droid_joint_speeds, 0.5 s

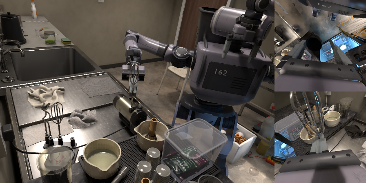R joints 62 107 -57 122 -87 28 10, 455 -425 206, 87 23 -44, 23 -97 -4, 4. L joints 152 0 -100 75 -27 99 -106, 277 -39 362, 0 0 -100, 0 100 0, 94. Torso joints 351. Camera 1123 -314 597, -86 -12 -49, -20 97 11

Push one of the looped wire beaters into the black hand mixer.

[-0.01, -0.01, -0.02, -0.01, -0.02, -0.03, 0.00, 0.99, 0.00, 0.00, 0.00, 0.00, 0.00, 0.00, 0.00, 0.00, 0.000]
